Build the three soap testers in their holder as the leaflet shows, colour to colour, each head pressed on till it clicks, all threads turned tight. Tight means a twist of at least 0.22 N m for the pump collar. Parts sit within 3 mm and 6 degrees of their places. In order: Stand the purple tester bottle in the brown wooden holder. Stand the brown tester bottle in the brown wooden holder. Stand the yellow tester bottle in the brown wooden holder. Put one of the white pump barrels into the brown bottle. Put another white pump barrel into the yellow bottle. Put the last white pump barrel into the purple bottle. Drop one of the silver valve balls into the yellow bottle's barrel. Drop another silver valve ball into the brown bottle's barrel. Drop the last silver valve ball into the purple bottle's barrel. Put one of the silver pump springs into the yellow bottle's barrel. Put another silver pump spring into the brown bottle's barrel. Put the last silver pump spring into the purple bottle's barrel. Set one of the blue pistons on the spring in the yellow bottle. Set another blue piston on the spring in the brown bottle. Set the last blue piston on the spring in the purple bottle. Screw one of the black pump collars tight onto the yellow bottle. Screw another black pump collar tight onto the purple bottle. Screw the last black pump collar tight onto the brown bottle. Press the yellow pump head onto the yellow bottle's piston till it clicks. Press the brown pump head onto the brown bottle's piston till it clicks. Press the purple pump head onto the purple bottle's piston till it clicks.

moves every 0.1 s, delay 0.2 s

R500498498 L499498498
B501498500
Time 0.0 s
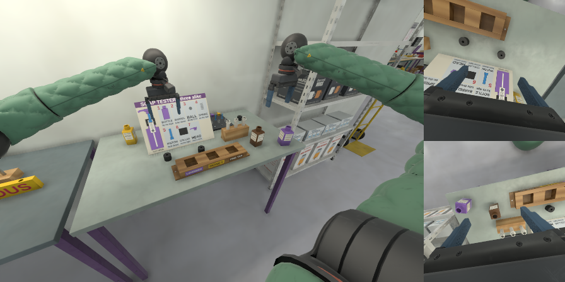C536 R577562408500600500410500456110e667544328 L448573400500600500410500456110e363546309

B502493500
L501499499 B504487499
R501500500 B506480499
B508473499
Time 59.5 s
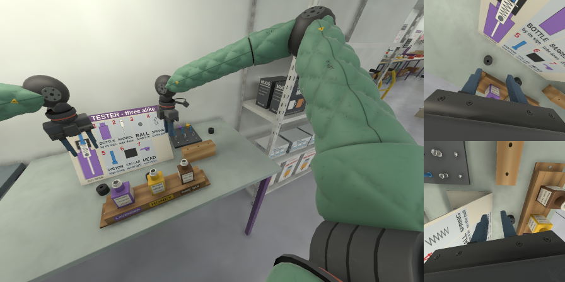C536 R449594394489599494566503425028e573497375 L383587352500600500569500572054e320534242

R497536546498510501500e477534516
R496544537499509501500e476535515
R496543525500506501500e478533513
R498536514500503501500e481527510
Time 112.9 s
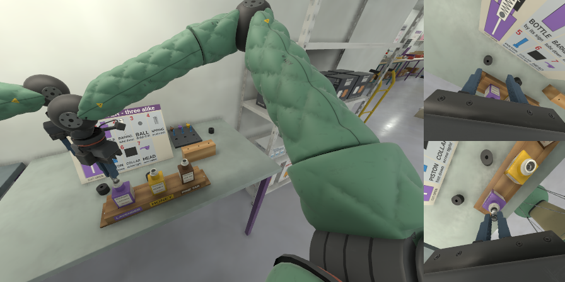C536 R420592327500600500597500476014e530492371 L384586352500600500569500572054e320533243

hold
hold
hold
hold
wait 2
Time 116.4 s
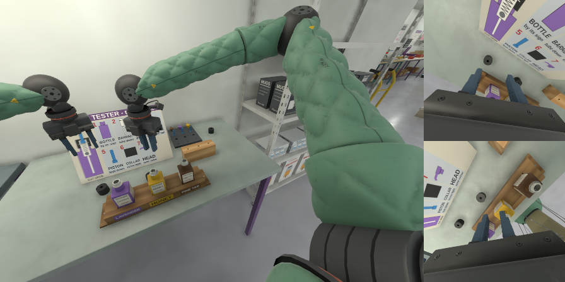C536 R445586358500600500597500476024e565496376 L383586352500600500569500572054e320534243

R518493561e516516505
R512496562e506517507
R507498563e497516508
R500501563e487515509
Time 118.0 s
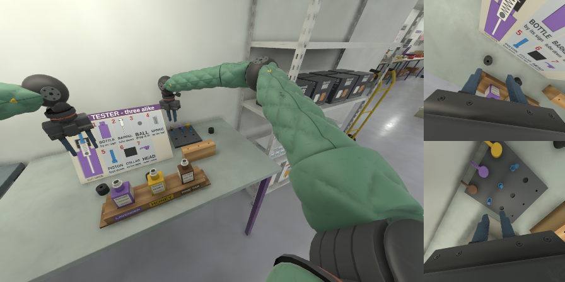C536 R439608450501600499597499476024e547527387 L384586351500600500569500572054e320533242

R500515499
R500507499
hold
hold
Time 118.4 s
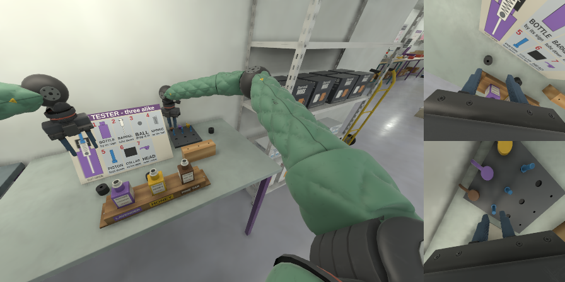C536 R437618452500600500597500476024e544533388 L384586351500600500569500572054e320533242

hold
hold
R502507500
R501515500
R501519499
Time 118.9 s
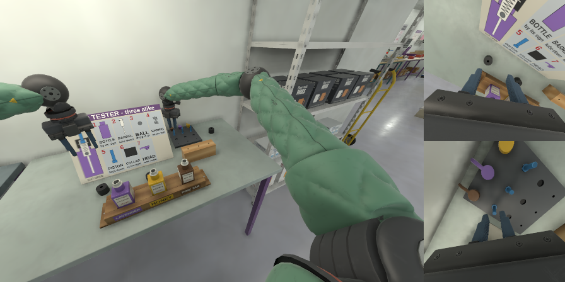C536 R437619452500600500597500476024e544533388 L384586351500600500569500572054e320533242

R501516499e486515501
R502509499
hold
R501498499
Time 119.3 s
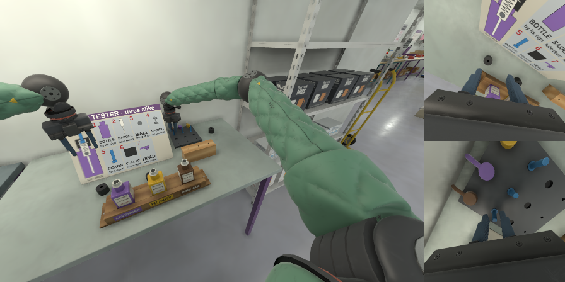C536 R437626452500600500597500476024e543536388 L384586351500600500569500572054e320533242

R501498499500500501484
hold
hold
hold
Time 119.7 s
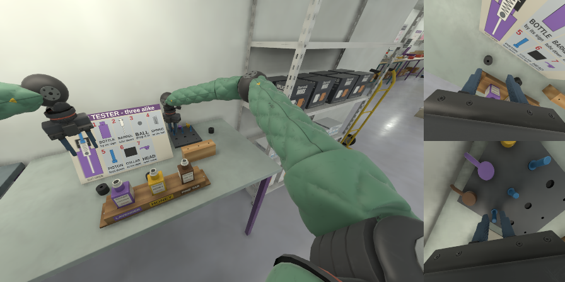C536 R437627452500600500597500476024e543536389 L384586351500600500569500572054e320533242

hold
hold
R501486500500500500497
R504474498
R516466486
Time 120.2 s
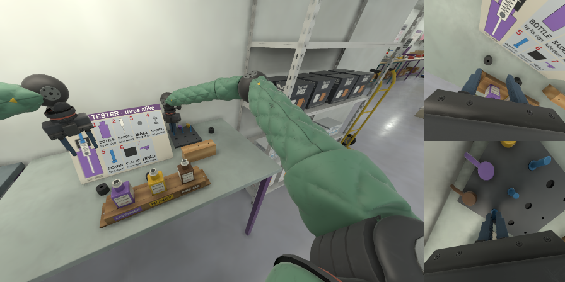C536 R437627452500600500597500476008e543537389 L384586351500600500569500572054e320533242

R530468473
R539471463
R542476456e546480494
R541480451
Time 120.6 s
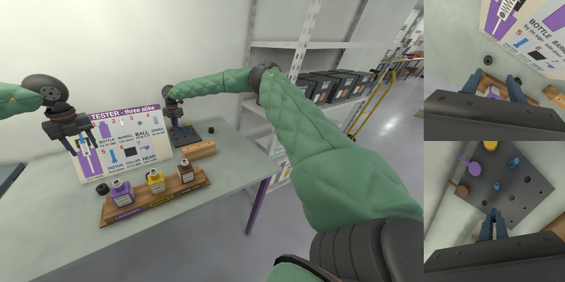C536 R445614445500600500597500476008e553529388 L384586351500600500569500572054e320533242

R536481449
R533482445
R528481443e532487490
R523481440e526487490
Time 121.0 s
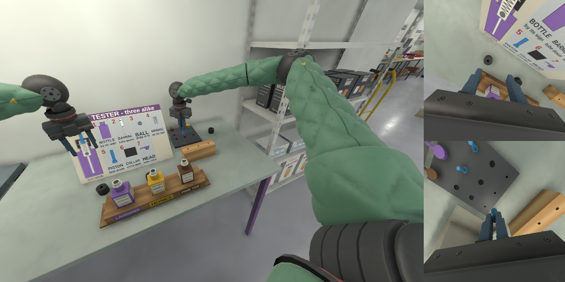C536 R460606425499600501597501476008e575519384 L383586352500600500569500572054e320534242

R517480438e519488491
R510481436e511489493
R503482436e502487494
R495484435
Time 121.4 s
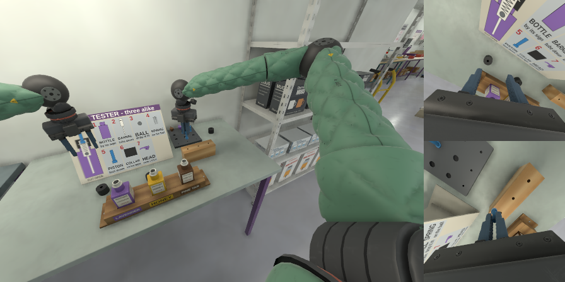C536 R468599401499600501597501476008e589512379 L383586352500600500569500572054e319534242

R488484437
R482485439
R477486439e466483501
R473489441e458482501
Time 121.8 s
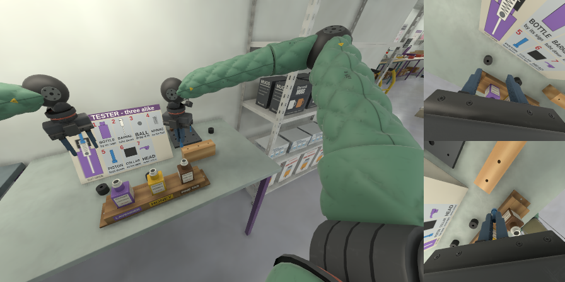C536 R466592375500600501597500476008e589505376 L383586352500600500569500572054e319534243

R470490444e453484501
R470493450e454489502
R472497458e454492501
R481503473
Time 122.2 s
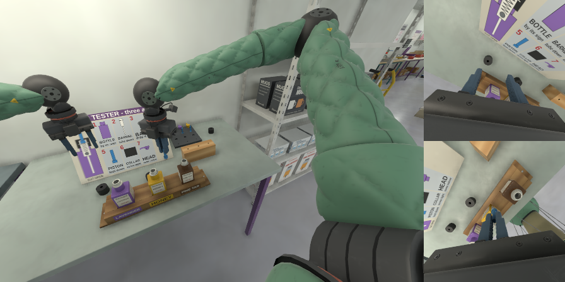C536 R454588351500600500597500476008e575497375 L383586352500600500569500572054e320534243

R490507485
R498506494
hold
hold
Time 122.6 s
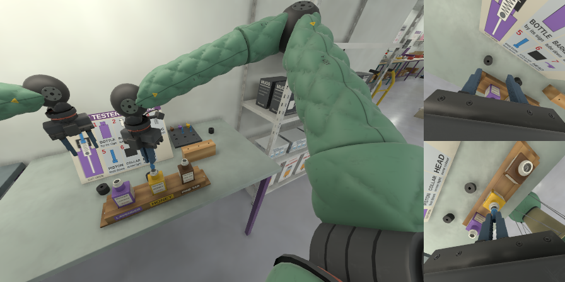C536 R447589341500600500597500476008e562493375 L383586352500600500569500572054e320534243

hold
hold
hold
hold
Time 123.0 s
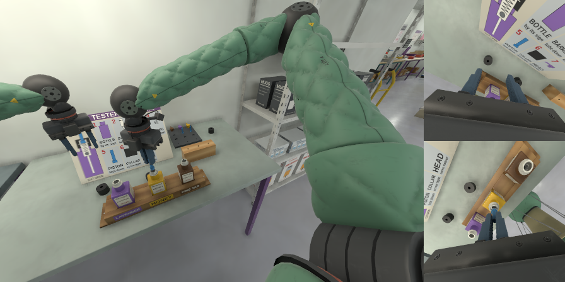C536 R447590340500600500597500476008e561494375 L383586352500600500569500572054e320534243

hold
hold
hold
hold
R502503500
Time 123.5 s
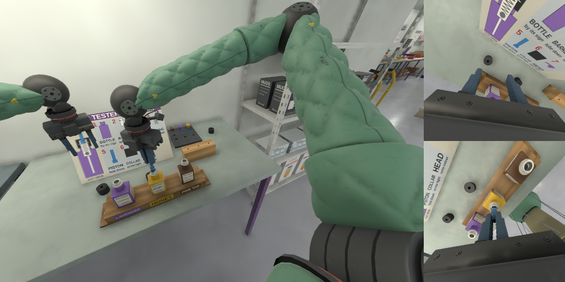C536 R447590341500600500597500476008e561494375 L383586352500600500569500572054e320534243

R502507501
R502510501
R501510500
R501506499
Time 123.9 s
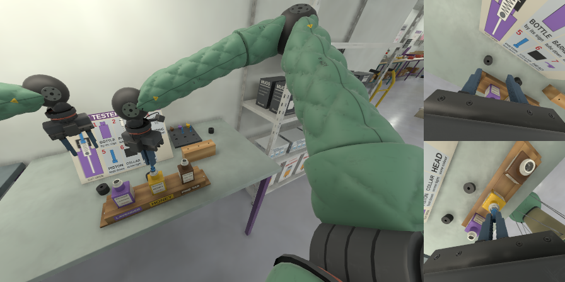C536 R447592341500600500597500476008e561495376 L383586352500600500569500572054e320534243

hold
hold
hold
hold
R501499499500500500512
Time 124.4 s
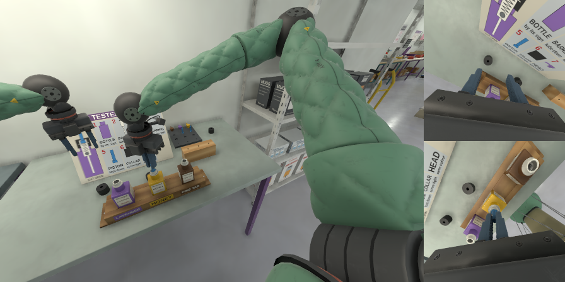C536 R447595341500600500597500476008e560496376 L383586352500600500569500572054e320534243

hold
hold
R502499500
R502493500
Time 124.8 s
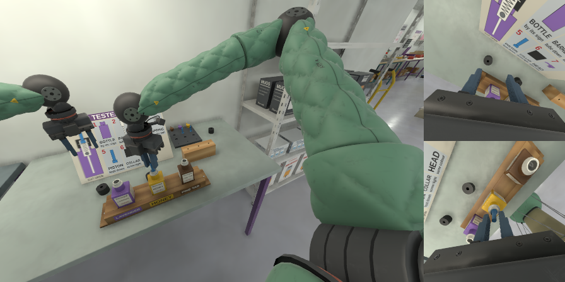C536 R447595341500600500597500476020e560496376 L383586352500600500569500572054e320534243

R502482499
R505477509
R513482527
R519491544e529512503
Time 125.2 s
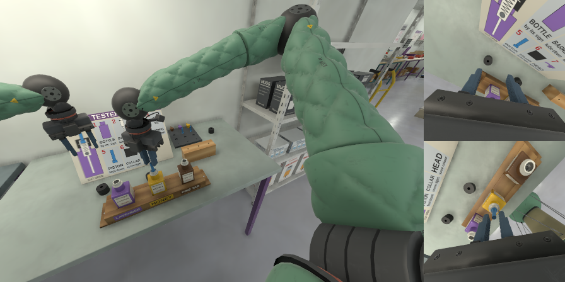C536 R447590341500600500597500476020e561495376 L383586352500600500569500572054e320534243

R522501553e529517505
R521507558e525521507
R517510557e518521507
R515512558
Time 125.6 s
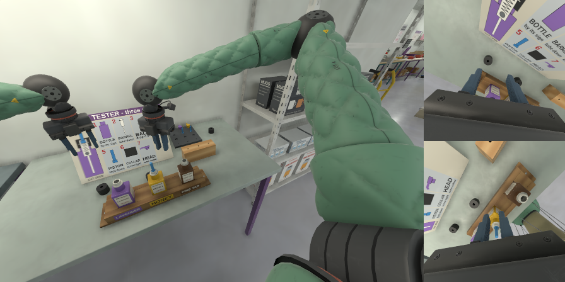C536 R453588357500600500597500476020e574498376 L383586352500600500569500572054e320534243

R512512557
R510512558
R507513558e496519509
R505514560501500500503e491518509
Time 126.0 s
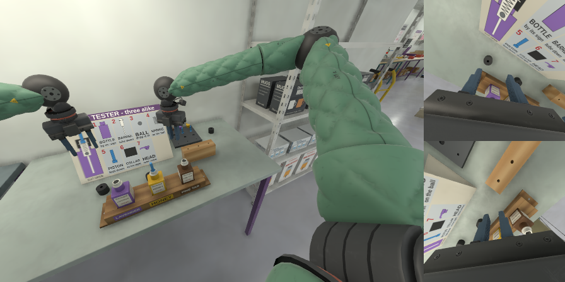C536 R460594385500600499597500476020e582506378 L383586352500600500569500572054e320534243

R501515559e485519510
R498515558e480521511
R496515558e475521512
R493516558e470521512
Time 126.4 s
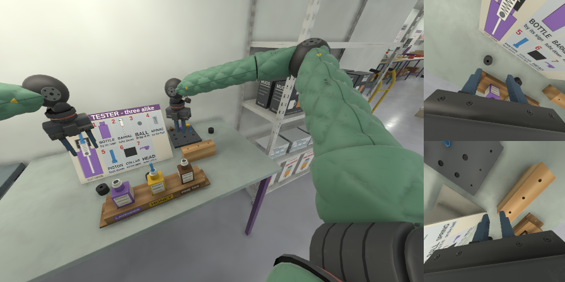C536 R461599407500600499597500476023e581512381 L383586352500600500569500572054e319534242

R490516557
R488518557
R486518556
R485518551
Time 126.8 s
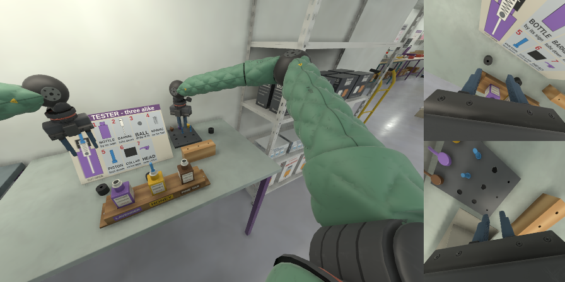C536 R458607435500600499597500476023e572520384 L383586352500600500569500572054e320534242

R485517543
R488515531
R492513517
R496509507
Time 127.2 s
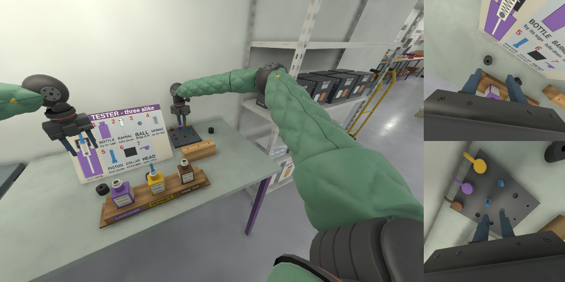C536 R453615454500600499597499476023e558530388 L383586352500600500569500572054e320533242

hold
hold
hold
hold
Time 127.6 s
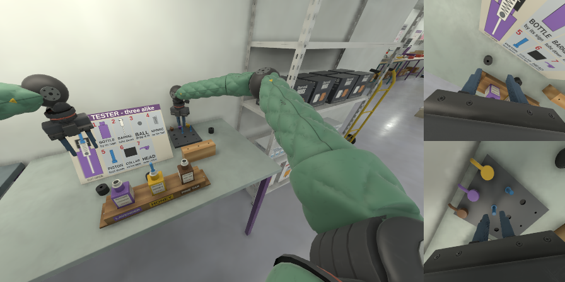C536 R450619459500600500597500476023e553534389 L384586351500600500569500572054e320533242

hold
hold
R501506499
R501514499e485513502
R501519499
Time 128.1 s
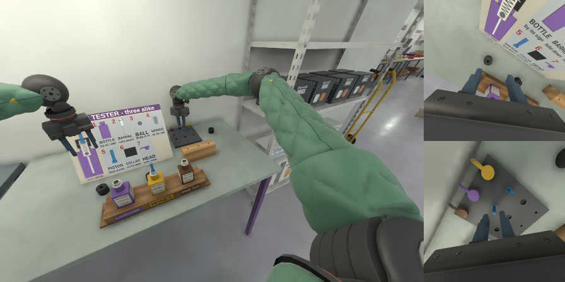C536 R450619459500600500597500476023e553534389 L383586351500600500569500572054e320533242

R500516500
R501510499
hold
hold
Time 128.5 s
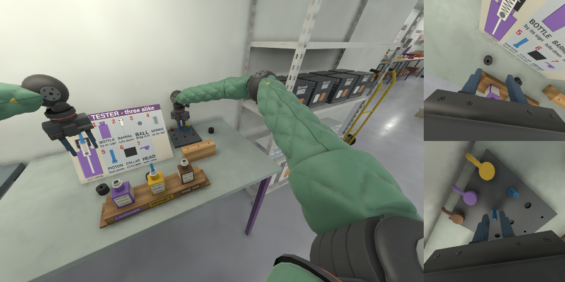C536 R450626459500600500597500476023e552536389 L383586351500600500569500572054e320533242

R502497499500500500485
hold
hold
hold
